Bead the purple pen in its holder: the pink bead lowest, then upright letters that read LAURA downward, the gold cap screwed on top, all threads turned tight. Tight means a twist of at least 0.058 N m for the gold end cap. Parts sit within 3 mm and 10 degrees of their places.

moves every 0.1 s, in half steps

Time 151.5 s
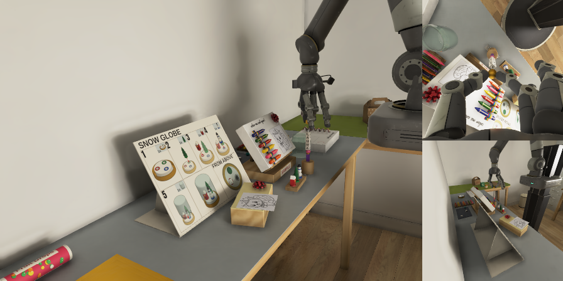C516 R594574570500600500515500401014t500479676i530595676m500516677r470595676e630434512

R500510500
R500512500e489504502
R500510500t500512495i500499500m500486495
R501510498
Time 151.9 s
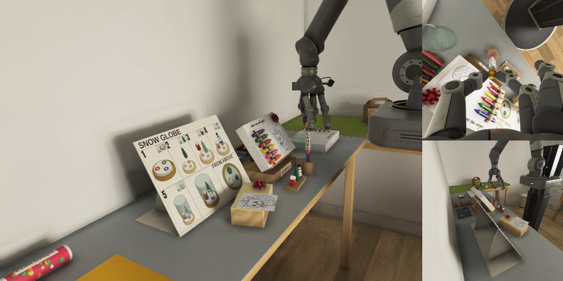C516 R594577570500600500515500401014t500479676i530595676m500516677r470595676e628434513

R500510500
R500510500
R500510500
R500510500
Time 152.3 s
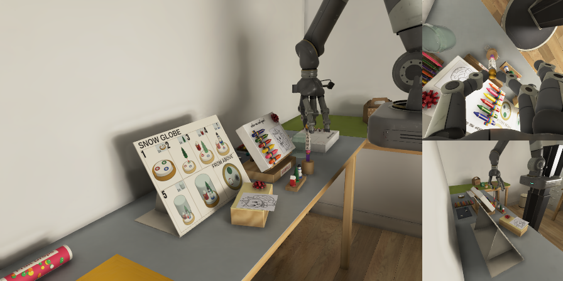C516 R594579569500600500515500401014t500480675i530594676m500517678r470595676e627435514

R500508500
R500508500m500484494
R500508500
R500508500
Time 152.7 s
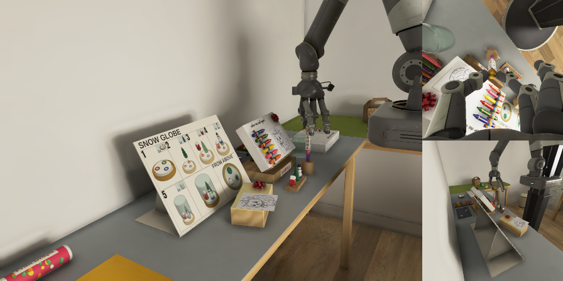C516 R594581569500600500515500401014t500480675i530594676m500517678r470595676e626436515

R500506500
R500504500
R500502500
R500502500
R500504500
R500504500
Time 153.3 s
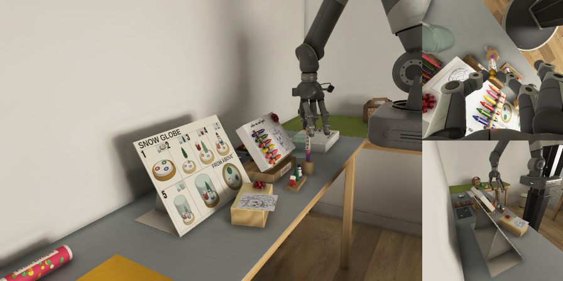C516 R594582569500600500515500401014t500480675i530594676m500517678r470595676e626436516

R500500500
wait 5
R500500500502532501500
R500500500502566501500
R500500500500588500500
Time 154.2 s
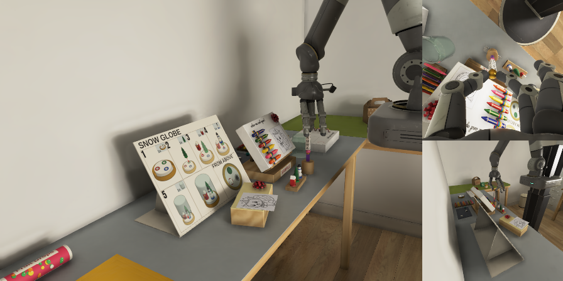C516 R594582569500600500491500400014t500480675i530594676m500517678r470595676e625436515

R500502500500598500500
R500502500500604500500
R502500501500606500500
R502500501500606500500
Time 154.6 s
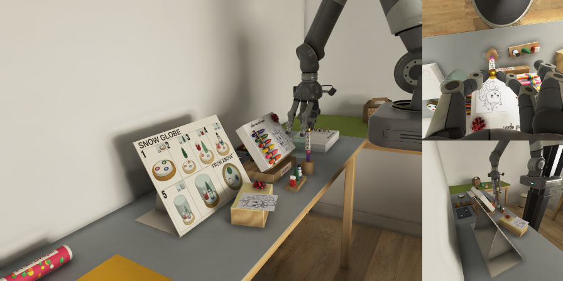C516 R594582570500600500423500436014t500480675i530594676m500517678r470595676e622436513

R500502500500606500500e475504487
R500502500500606500500
R500502500500604500500
R502502501500604500500
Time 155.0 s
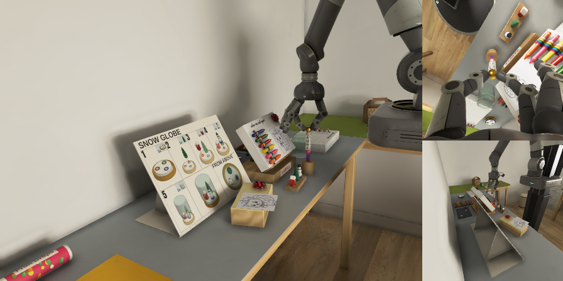C516 R594582570500600500401500511014t500480675i530594676m500517678r470595676e617437511

R502502501500606500500
R500502500500606500500
R500502500500606500500e467510481
R501502498500606500500
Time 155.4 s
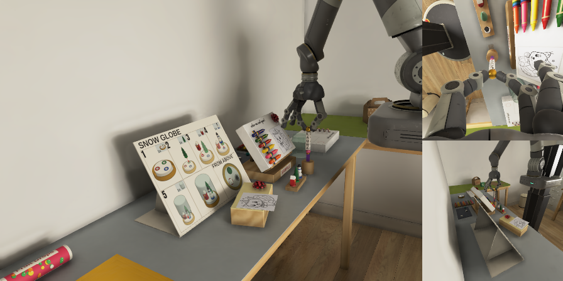C516 R594582570500600500440500580014t500480675i530594676m500517678r470595676e612438507

R501502498500604500500
R502502501500604500500
R502502501500606500500
R501502498500606500500e453522474
